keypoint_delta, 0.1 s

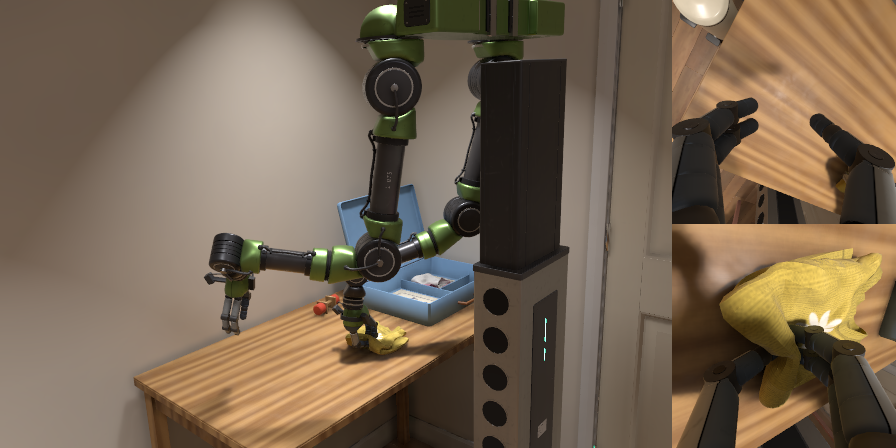R 56 760 1618, 31 88 37, 56 -48 68, 0, tips 0 -6 142, 12 10 145, -12 7 144. L -279 583 1396, -12 98 15, 23 -12 96, 52, tips 0 35 145, 12 -34 146, -12 -34 146. Base. Camera 782, -1 24 97, 100 5 0

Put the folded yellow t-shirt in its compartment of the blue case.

R500498499501499503501499503t500524484i500476487m500479489 L500500500501499505499500496t500500500m500500500 B500500500
